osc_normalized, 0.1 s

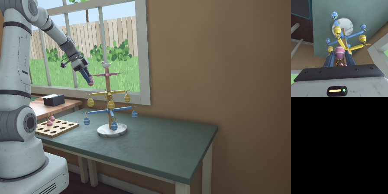R 554 125 321, 19 -42 -89, 91 42 0, 34. Camera -278 -691 487, 84 48 -24, 48 -88 -5

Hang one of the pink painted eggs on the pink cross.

[0.024, -0.025, -0.021, 0.000, 0.000, 0.000, 0.47]
